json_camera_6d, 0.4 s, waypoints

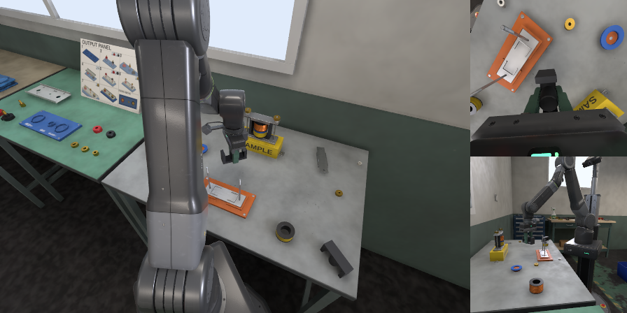R -5 -1 821, 0 69 73, -31 -69 65, 30. Base. Head -27 47. Camera 1508, 0 -68 -73
{"arm": {"position": [-0.005, -0.001, 0.821], "rotation": [-0.950, 0.229, -0.212, -0.312, -0.691, 0.652], "gripper": 0.030}, "base": [0.000, 0.000, 0.000], "head": [-0.470, 0.815]}

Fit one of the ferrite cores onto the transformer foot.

{"arm": {"position": [-0.026, 0.047, 0.782], "rotation": [-0.991, -0.096, 0.094, 0.134, -0.720, 0.681], "gripper": 0.000}, "base": [0.000, 0.000, 0.000], "head": [-0.467, 0.814]}
